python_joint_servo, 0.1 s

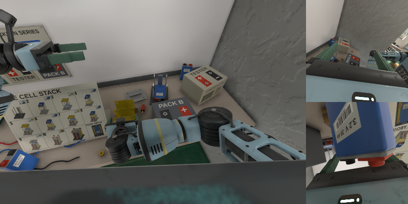R joints 70 -4 -103 93 -1 -90 99, 440 123 128, 87 12 -48, -13 99 0, 110. L joints 44 46 -10 113 -66 58 -22, 456 192 455, 32 -94 -7, -92 -33 23, 110. Torso joints 512. Base. Camera 98 -3 634, 66 -2 -76, -4 -100 0
right.servo_j([1.218, -0.064, -1.796, 1.615, -0.013, -1.564, 1.733])
right.gripper.move(0.110)
left.servo_j([0.764, 0.811, -0.169, 1.974, -1.159, 1.006, -0.392])
left.gripper.move(0.110)
torso.move(0.512)
base.move(0.000, 0.000, 0.000)

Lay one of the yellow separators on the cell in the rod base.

right.servo_j([1.219, -0.064, -1.794, 1.616, -0.012, -1.565, 1.732])
right.gripper.move(0.094)
